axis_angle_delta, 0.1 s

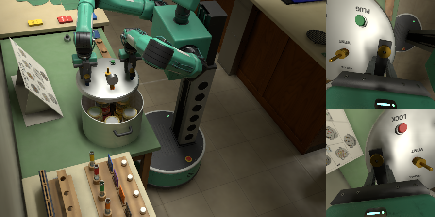R 562 82 274, 0 0 -100, -100 0 0, 28. L 338 82 275, 0 -1 -100, -100 0 0, 28. Base. Camera 757 1368 1392, -32 -63 -71, -94 33 12

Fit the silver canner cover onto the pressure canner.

right position: -0.1 0.0 0.3; rotation: -0.35 0.93 -0.12 0.1; gripper: 0.0
left position: -0.1 0.0 0.2; rotation: 0.63 0.10 -0.77 0.5; gripper: 0.0
base: -2.1 4.1 1.3
